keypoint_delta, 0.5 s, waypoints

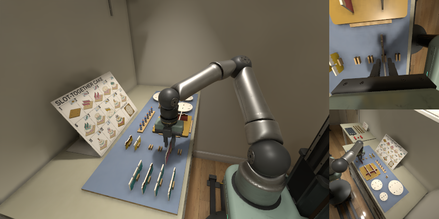R 8 466 498, 0 100 0, 97 0 -26, 20. Base. Camera 518, -2 50 86, 100 3 0

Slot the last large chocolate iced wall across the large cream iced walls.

R500508500519500495481500505 B500500500
